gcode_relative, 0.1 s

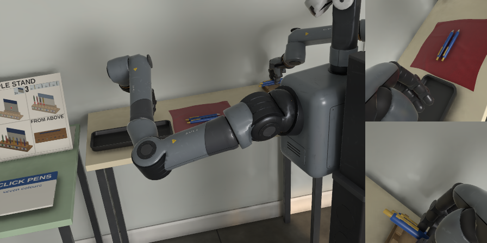R 693 -218 858, 26 -4 -96, 95 -17 27, 8, tips 17 34 123, 25 58 124, 6 58 124, -13 41 58. L 544 391 942, -5 7 -100, -72 69 8, 30, tips 17 -23 124, 26 -70 125, 6 -70 125, -13 -40 66. Base. Camera -763 717 1622, 83 -29 -48, -38 -92 -11

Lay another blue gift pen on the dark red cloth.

T1 G91 G1 X-7.3 Y24.5 Z3.5 A0.2 B0.6 C-0.5 S0.0
T1 M100 (ring) -0.1 0.8 -1.6
T2 G91 G1 X0.0 Y0.0 Z0.0 A0.0 B0.0 C0.0 S30.1
